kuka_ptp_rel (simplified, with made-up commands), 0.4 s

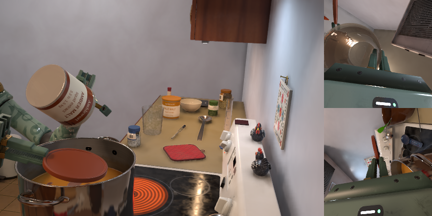R joints 123 70 -106 122 53 -50 -9, 577 -281 361, 95 19 -26, -25 -4 -97, 9. L joints 55 2 -22 97 -101 39 63, 551 -35 456, 32 -82 47, 18 54 82, 8. Torso joints 369. Base. Camera 914 -835 635, -17 95 -27, 98 19 4

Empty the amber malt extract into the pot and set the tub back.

R: GRIP(0.0)
L: PTP_REL {A1 -2.60, A2 -2.08, A3 2.14, A4 0.84, A5 2.13, A6 -2.21, A7 -0.28}
L: GRIP(0.0)
